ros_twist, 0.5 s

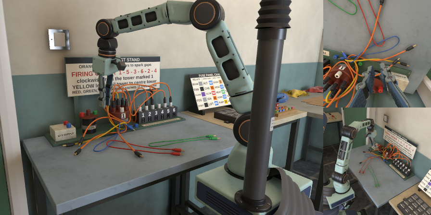R 522 266 176, 21 -1 -98, -50 86 -11, 18. Base. Camera -398 655 387, 79 -57 -23, -58 -81 2

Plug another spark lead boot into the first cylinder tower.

twist: {linear: {x: -0.113, y: 0.109, z: -0.158}, angular: {x: -0.06, y: 0.36, z: 0.59}}
gripper: {position: 0.018}
cmd_vel: {linear: {x: 0.000, y: 0.000}, angular: {z: 0.000}}
